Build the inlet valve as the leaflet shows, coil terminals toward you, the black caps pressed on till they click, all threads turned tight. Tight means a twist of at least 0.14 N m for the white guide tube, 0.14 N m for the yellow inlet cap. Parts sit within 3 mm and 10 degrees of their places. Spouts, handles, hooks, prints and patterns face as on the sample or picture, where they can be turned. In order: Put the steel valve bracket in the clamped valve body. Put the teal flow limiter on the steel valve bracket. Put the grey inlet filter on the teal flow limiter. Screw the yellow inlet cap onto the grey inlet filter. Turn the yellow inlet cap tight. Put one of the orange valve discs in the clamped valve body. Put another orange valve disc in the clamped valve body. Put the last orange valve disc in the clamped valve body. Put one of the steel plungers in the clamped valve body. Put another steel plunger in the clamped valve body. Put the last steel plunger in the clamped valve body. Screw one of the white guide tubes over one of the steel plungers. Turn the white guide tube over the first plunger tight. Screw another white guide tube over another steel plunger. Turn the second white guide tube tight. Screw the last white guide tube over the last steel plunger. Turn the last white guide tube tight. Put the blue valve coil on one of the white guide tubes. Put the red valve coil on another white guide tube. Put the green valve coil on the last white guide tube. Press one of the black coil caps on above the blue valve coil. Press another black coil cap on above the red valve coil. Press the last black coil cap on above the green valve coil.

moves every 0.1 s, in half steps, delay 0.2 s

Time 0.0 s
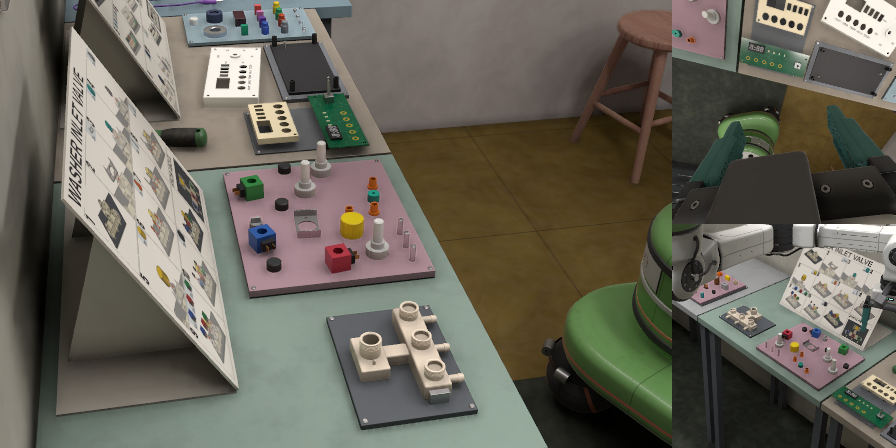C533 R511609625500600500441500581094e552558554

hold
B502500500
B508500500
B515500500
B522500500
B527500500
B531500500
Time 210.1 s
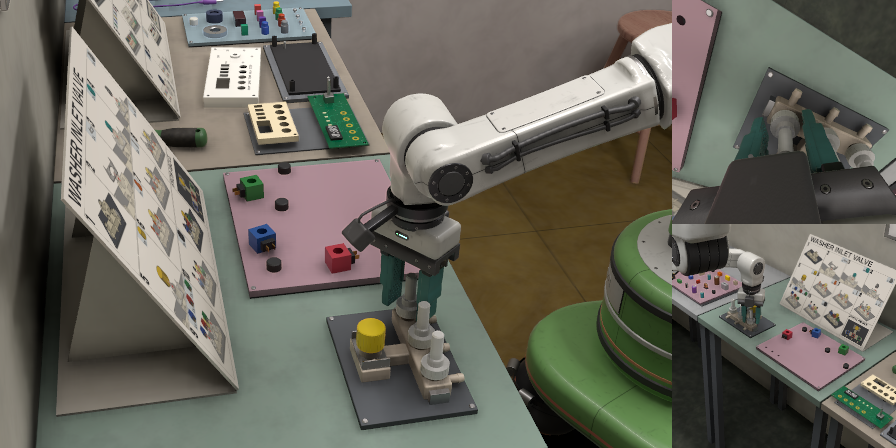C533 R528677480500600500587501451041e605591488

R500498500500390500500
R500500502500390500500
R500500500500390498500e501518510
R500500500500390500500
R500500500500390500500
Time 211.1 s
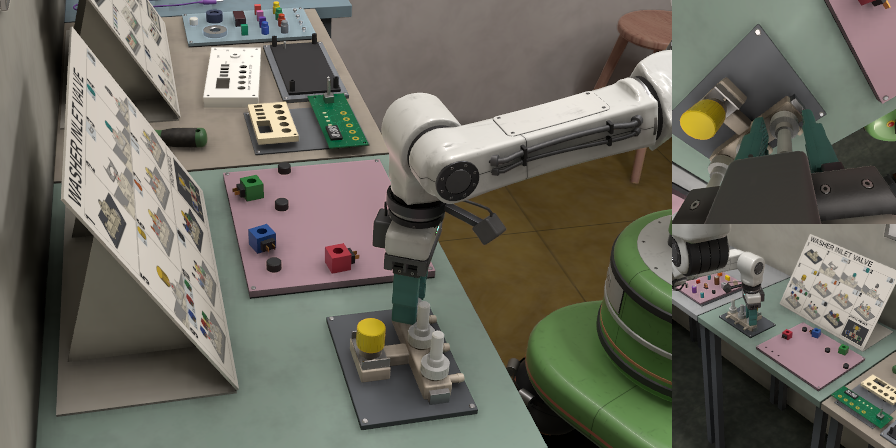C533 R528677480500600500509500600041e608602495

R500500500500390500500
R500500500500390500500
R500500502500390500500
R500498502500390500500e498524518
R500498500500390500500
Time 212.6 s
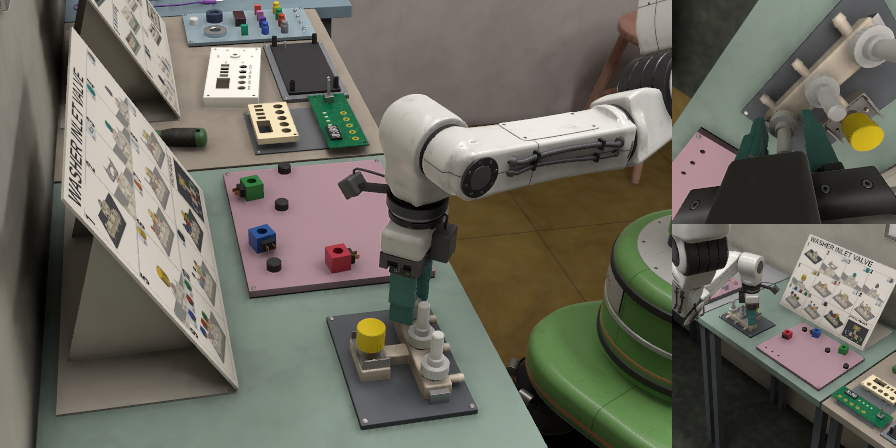C533 R528677480500600500477500403041e604621514

R500500502500398500500e489516523
R500500500498434500500
hold
R500498500500496500500
R500498500500500500460
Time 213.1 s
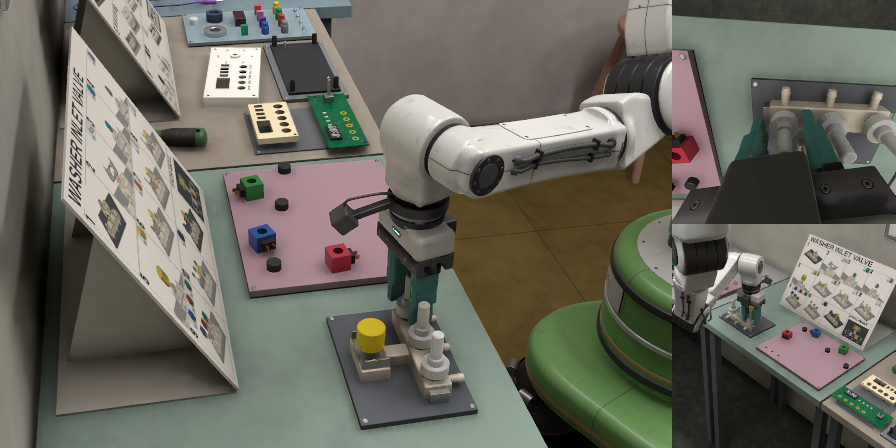C533 R528677480500600500544500410041e602624518

hold
hold
hold
hold
hold
hold
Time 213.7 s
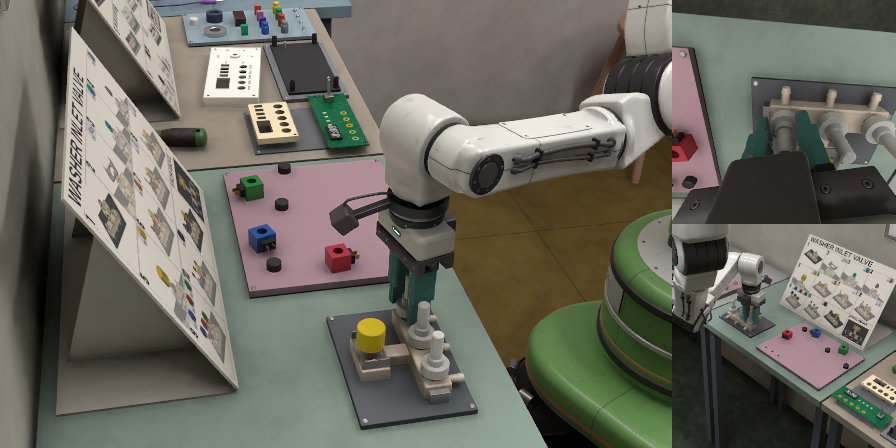C533 R528677480500600500545500410031e602624518

hold
R500500500500544500500
R500500500500588500500e509486477
R500500500500608500500
R500500500500610500500
R500500500500610500500e511478473
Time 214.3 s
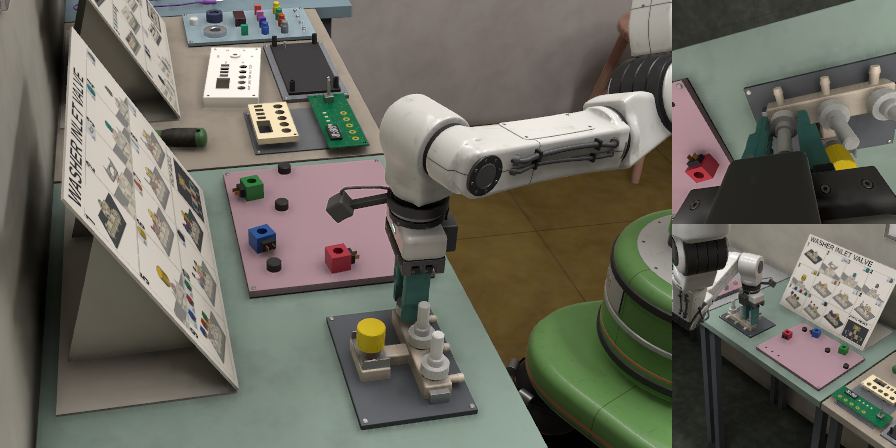C533 R528677480500600500496500400030e604622515

R500500500500610500500
R500500500500610500500e511476471
R500500500498610500500
R500500500500610500500
R500500500500610500500e507472471
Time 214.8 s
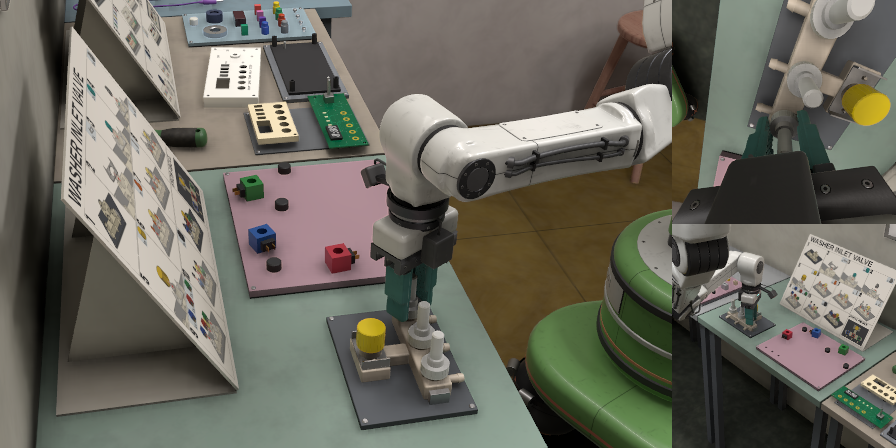C533 R528677480500600500414500449030e606617508

R500500500500610500500
R500500500498610500500
R500500500498610500500e505474475
R500500500500610500500
R500500500500610500500
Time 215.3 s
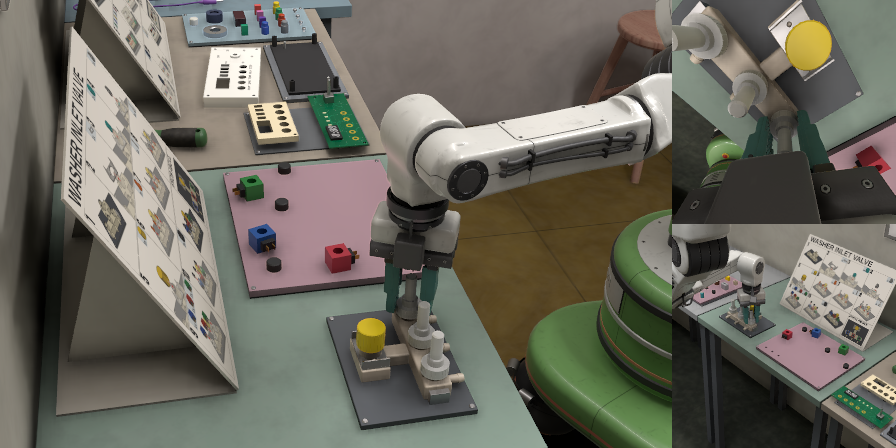C533 R528677480500600500410500544030e608610501

R500500500500610500500
R498500500500610500500e497470478
R498500500500610500500
R498500500500610500500
R500500500500610500500
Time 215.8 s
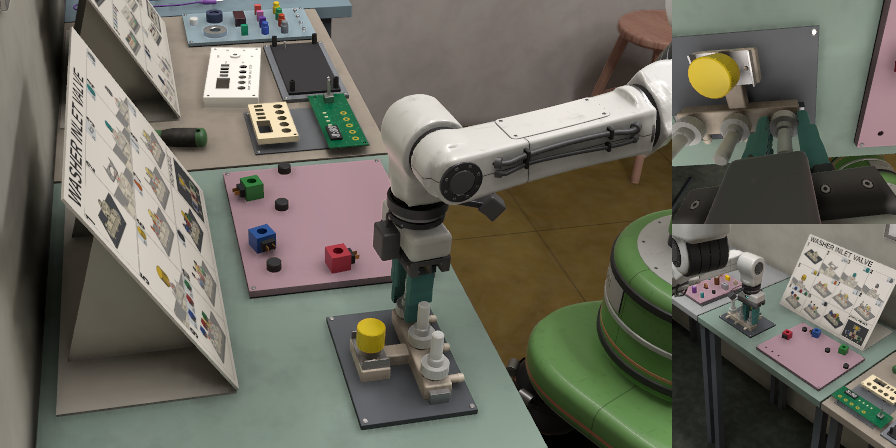C533 R528678480500600500488500599030e608603496

R500500500500610500500e496472482
R500500500500610500500
R498500500500610500500
R498500500500610500500
R498500502500610500500e494476487
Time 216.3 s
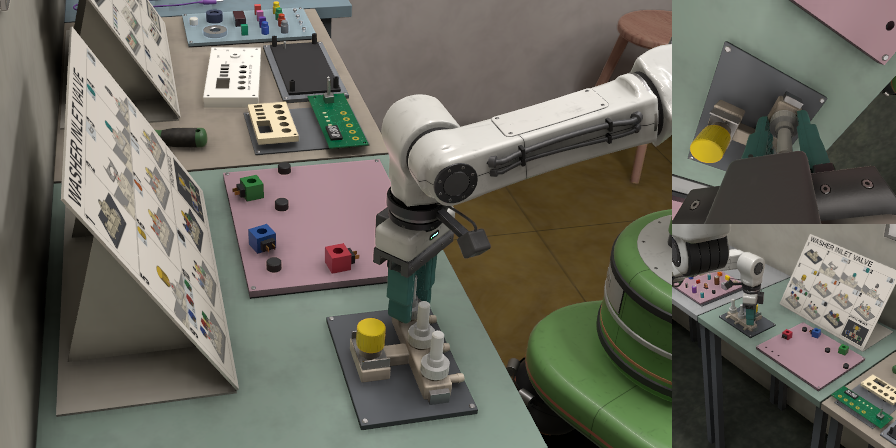C533 R528678480500600500577500564030e607597492

R500500502500610500500
R500500500500610500500
R500500500500610500500
R500500502500610500500e493478491
R500500502500608500500
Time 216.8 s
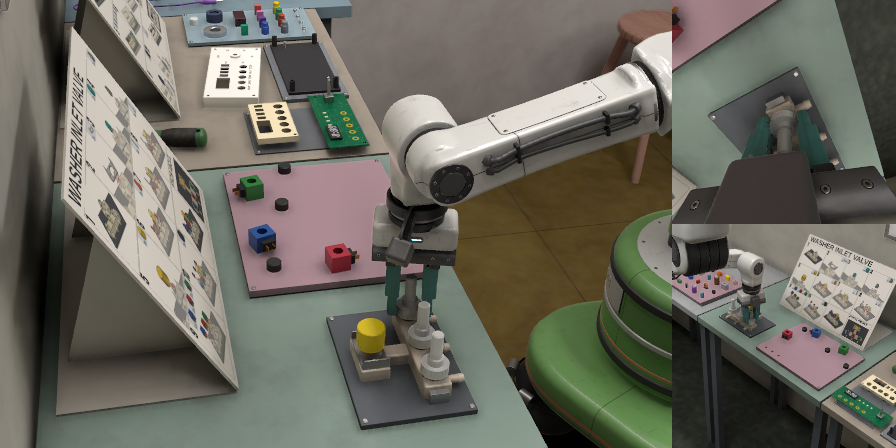C533 R528678480500600500596500471030e605592489

R500500500500598500500
R500500500500582500500
R498498500500556500500
R500498500500530500500
R500498500500518500500
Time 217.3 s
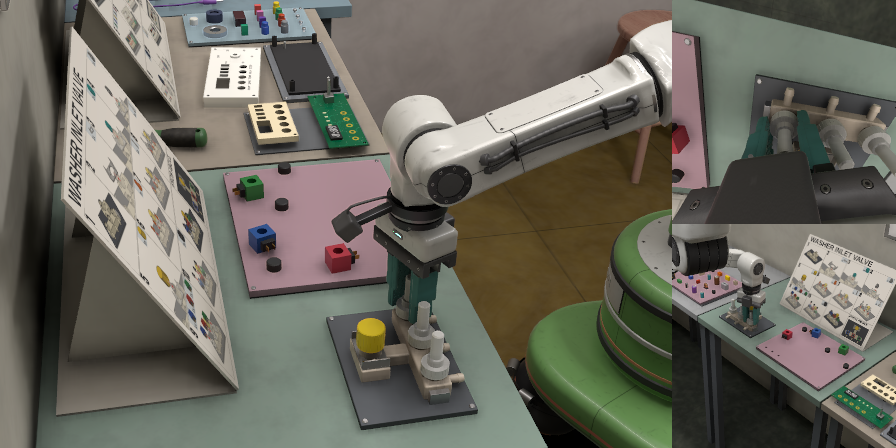C533 R528678480500600500549500413031e604588487

R500498500500516500500
R500498500500516500500
R500498500500514500500
hold
hold
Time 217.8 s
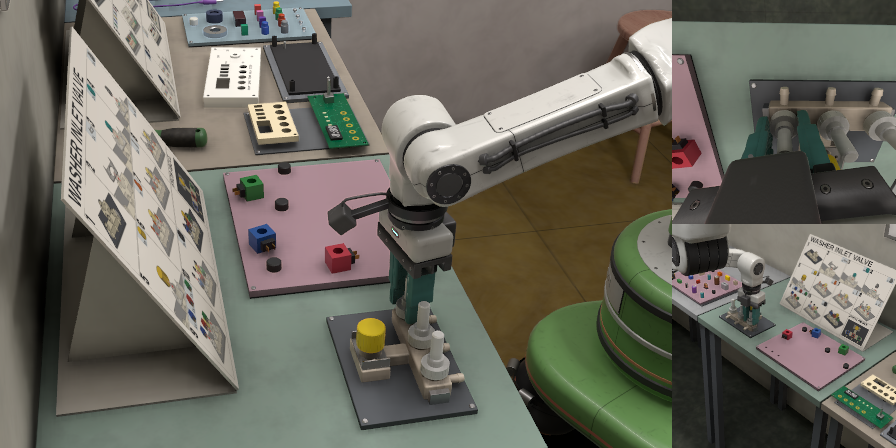C533 R528678480500600500537500407031e604588487

R500498502500504500510
R500498502500504500509
hold
hold
R500498500
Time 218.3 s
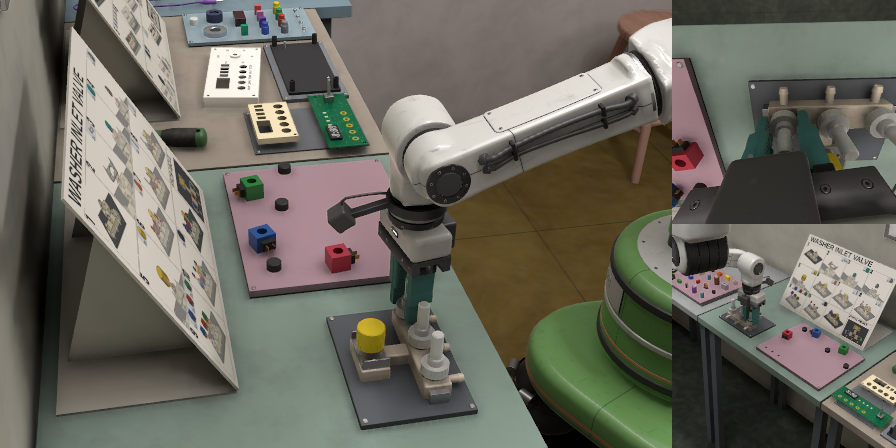C533 R528678480500600500536500407034e604588487

hold
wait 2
R500488500e503488494
R500474500e509480491
R502452500e511472487
R498436502500496500500e513466486
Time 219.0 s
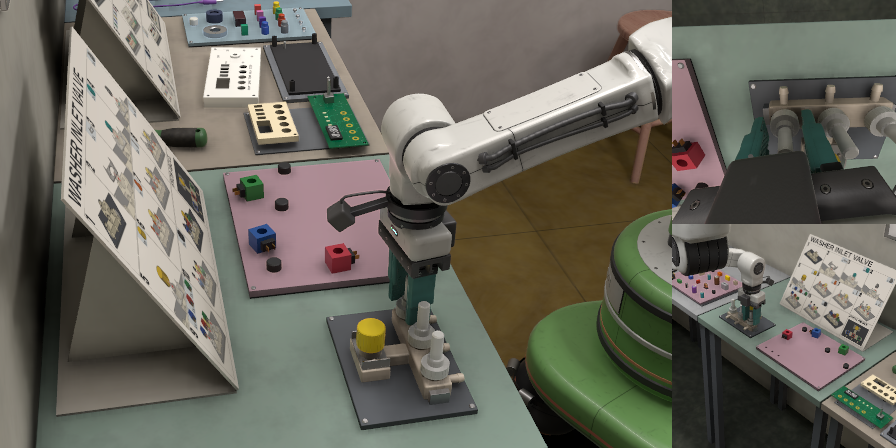C533 R528676480500600500535500406040e604586486

R489432511500484500500e503466488
R476438523500468500500e489474491
R454456541500446500500e464488500
R434474558500430500500
R423490569500420500500
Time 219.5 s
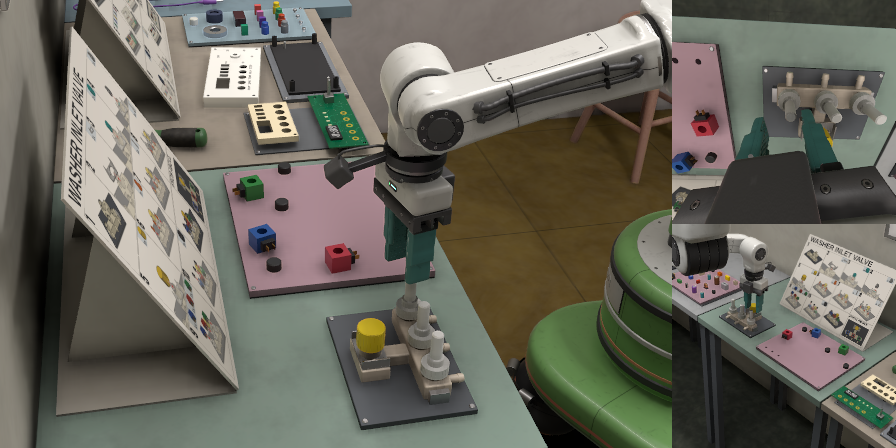C533 R524661483500600500550500413040e602579484

R422504571500416500500
R422512571500416500500
R422518571500416500500e418522538
R422520571500416500500e418518542
R421522569500416500500e419522550
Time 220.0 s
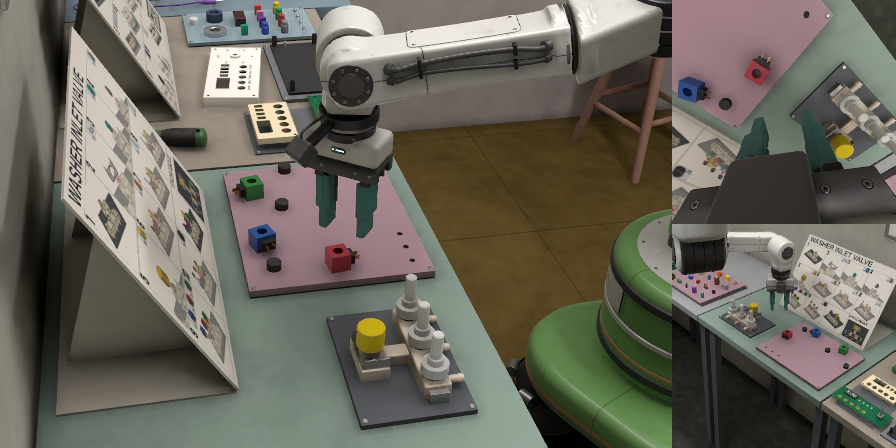C533 R504660501500600500595500468040e582584491

R427524565500420500500e426522553
R434526560500428502500e435518552
R447524548498444502500
R462524537498462500500
R476522521500478500500
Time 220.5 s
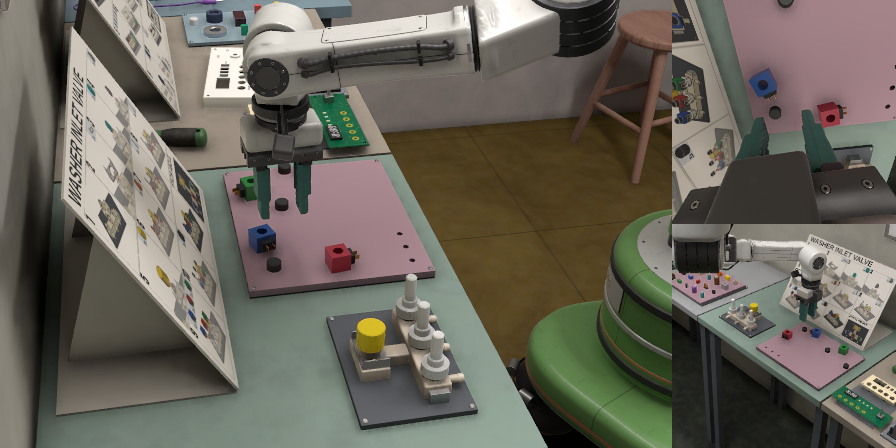C533 R485667518500600500593500537040e563589504

R489516509500490502500
R496508502
hold
hold
hold
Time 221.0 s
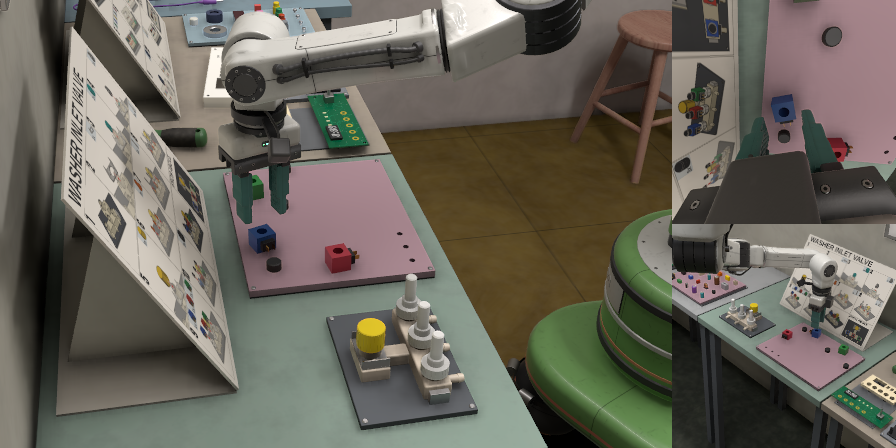C533 R481671522500600500587500550040e560591508

R500508500
R500518500
R500528502
R500532500
R500534500
R502530500500500500460
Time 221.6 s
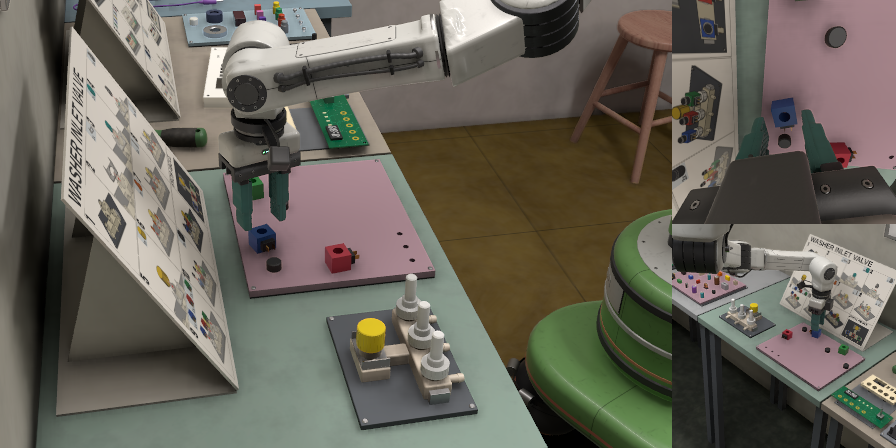C533 R481675522500600500587500550040e559593511

R502520500
R500510502
hold
hold
hold
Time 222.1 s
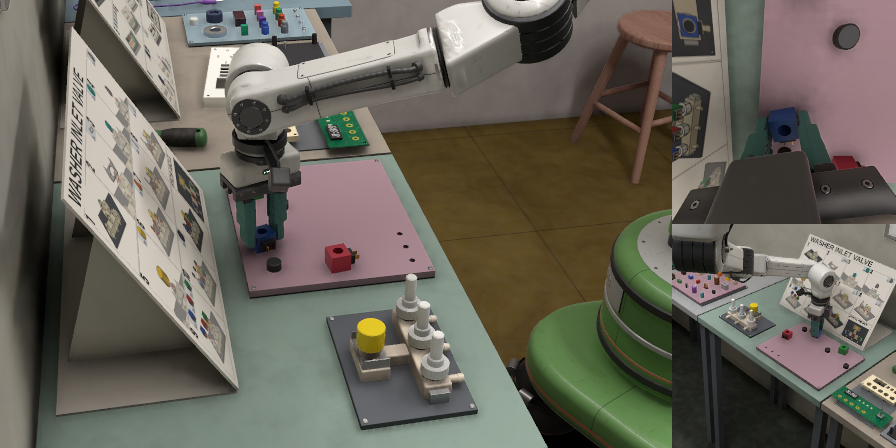C533 R481681522500600500587500550028e559595513

R500494500
R500484500500498500500
R504466496500496500500
R509454489500492500500
R521442471500480500500e525476459
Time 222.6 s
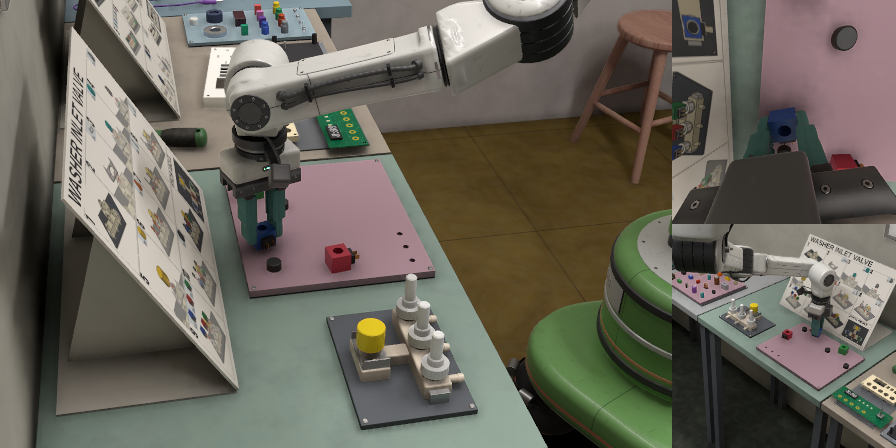C533 R481678522500600500586500551028e560594511

R535438454500468500500e540474449
R549442436500462498500
R556452427502458498500
R559464421502456500500
R563470418500456500500
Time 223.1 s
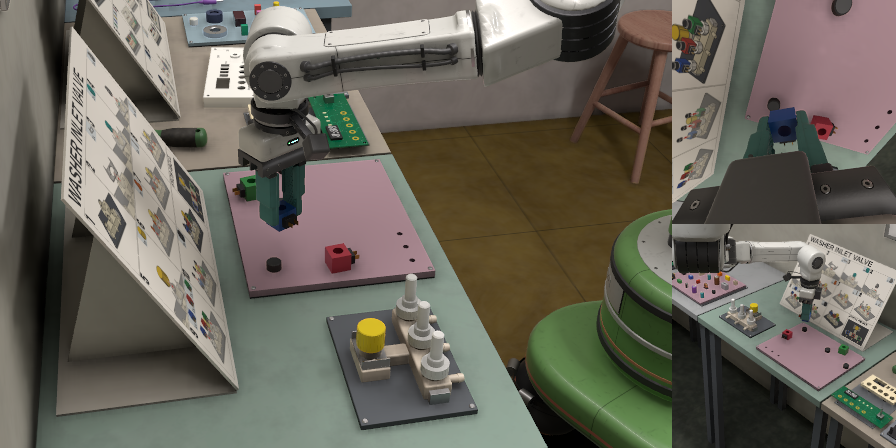C533 R491664509500600500569500572028e572589499

R565476418500456498500e566490464
R563480418500456498500e563490471
R563484416500458500500e564494475
R563486418500458500500e562494479
R565488416500456500500
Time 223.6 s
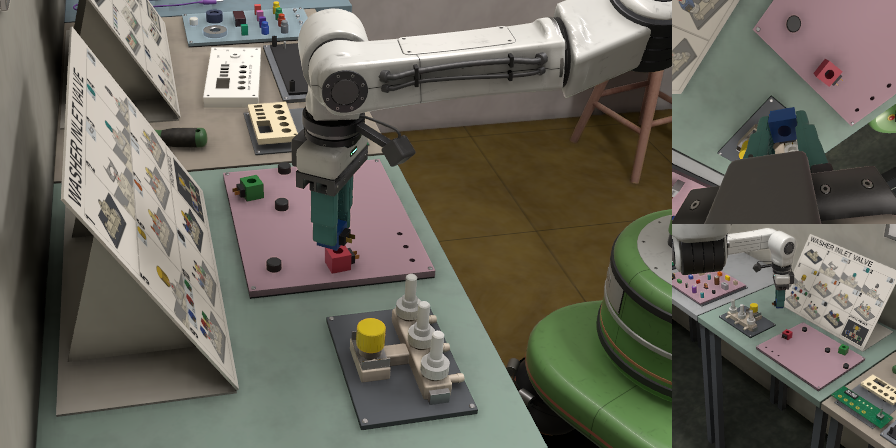C533 R507658487500600500535500594028e589588490

R565488416500456500500
R565492416500458498500
R563494418500458498500
R556496427498464500500
R549500436498470500500e532494494
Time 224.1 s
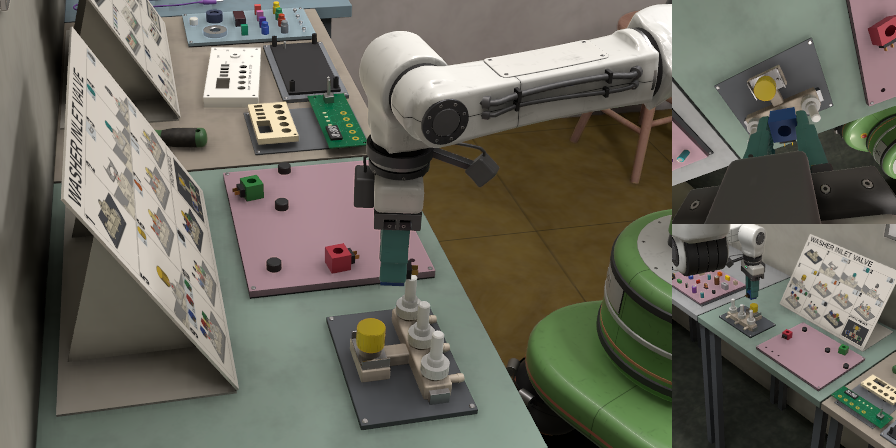C533 R524655465500600501497499600028e603587487

R537510452500480500500e518494496
R526516467500490500500
R514520484
R506520495
R500518500
